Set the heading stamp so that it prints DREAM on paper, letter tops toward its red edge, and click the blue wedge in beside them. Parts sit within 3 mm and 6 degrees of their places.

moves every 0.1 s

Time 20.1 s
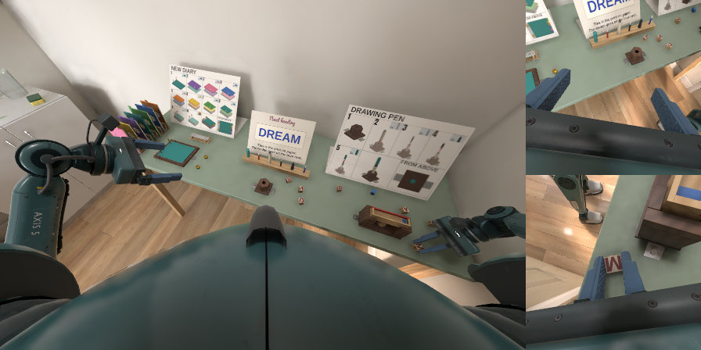C552 R637655290446584492485500599022e632557251 L440587331558562553558514420110e400596240

hold
hold
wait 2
R500500500500500500515
R500500500500500500512
hold
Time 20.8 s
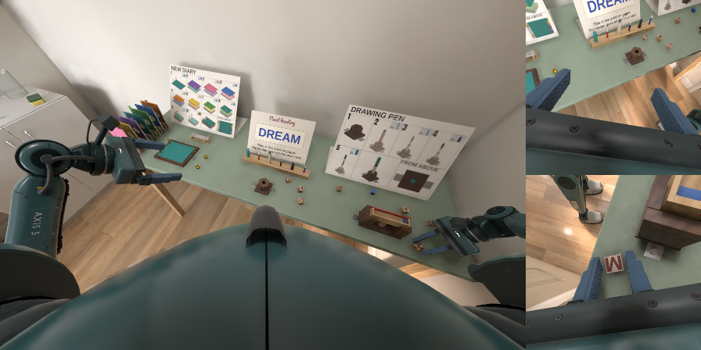C552 R636655290446584492485500599037e632557251 L440587331558562553558514420110e400596240

hold
R500500500500500500510
R501494501500498499500
R501486501500495498500
R500486500501486495500
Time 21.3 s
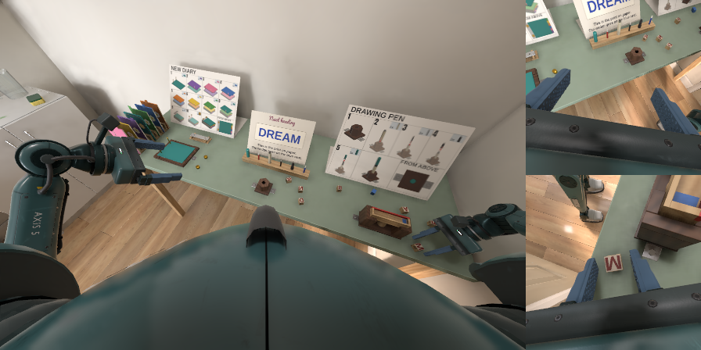C552 R637652290448585490482500598044e633555250 L440587331558562553558514420110e399596240

R499493500503477492500
R500498500504471491500
R501499500505469490500
R500499501506469491500
R500499501507469492500
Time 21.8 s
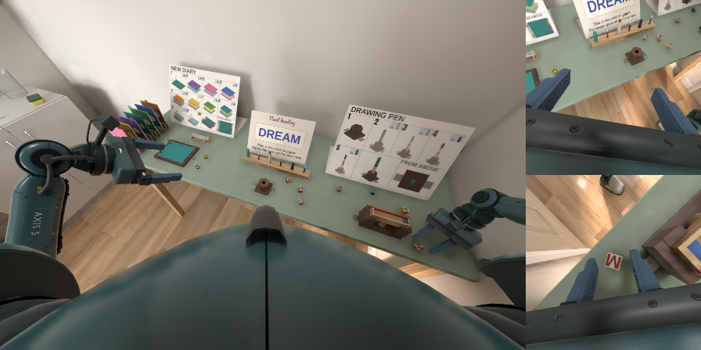C552 R637650290471593476437500577044e635549249 L440587331558562553558514420110e400596240

R500499501507470493500
R500499500508470494500
R500499500508469496500
R500499500508469497500
R500499501508469497500
